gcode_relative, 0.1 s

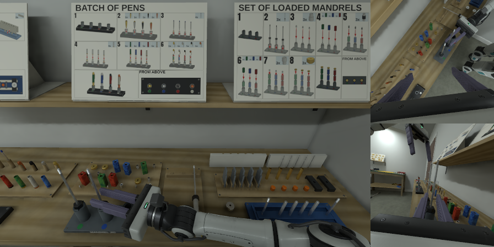R 440 277 935, 20 98 0, 98 -20 0, 26. L 399 483 1098, 25 -24 -94, -70 -72 0, 128. Base. Head 4 31. Camera 160 7 1367, 85 6 -52, 7 -100 0

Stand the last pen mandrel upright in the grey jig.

T1 G91 G1 X-0.6 Y-6.3 Z2.4
